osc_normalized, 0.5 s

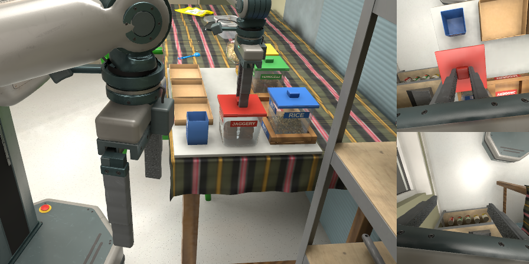R 547 -442 245, 0 0 -100, 0 100 0, 128. L 660 119 142, -1 1 -100, -27 96 1, 29. Base. Camera 682 -825 607, -12 84 -52, 98 17 4

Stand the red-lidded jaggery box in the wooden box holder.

[0.000, 0.000, 0.000, 0.000, 0.000, 0.000, -1.00, -0.165, 0.499, 0.233, 0.000, 0.000, 0.000, 0.64, 0.000, 0.000, 0.000]
